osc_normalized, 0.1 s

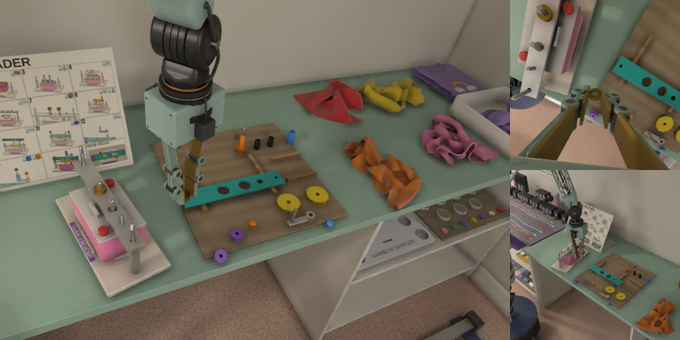R 634 -10 151, 2 -1 -100, 95 -31 2, 23. Base. Camera 78 -310 780, 72 20 -66, 39 -91 14

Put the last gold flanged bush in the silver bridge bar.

[-0.108, 0.134, 0.052, -0.001, 0.001, -0.063, 1.00, 0.000, 0.000, 0.000]
